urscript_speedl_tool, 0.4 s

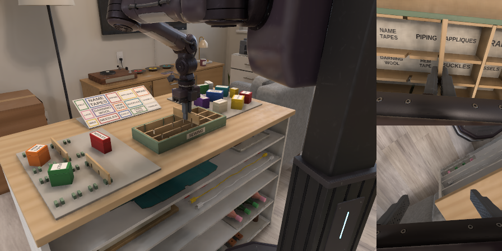R 553 299 1109, 0 100 0, -95 0 -31, 110. L -7 401 983, 0 100 0, 74 0 68, 5. Base. Camera 467, 0 41 91, 100 0 0

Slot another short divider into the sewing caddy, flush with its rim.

speedl(in_tool([0.000, 0.000, 0.000, 0.00, 0.00, 0.00]), a=5) # right
rq_move(0) # right
speedl(in_tool([0.000, 0.000, 0.022, 0.00, 0.00, 0.00]), a=5) # left
rq_move(254) # left
set_base([0.000, 0.000, 0.000])
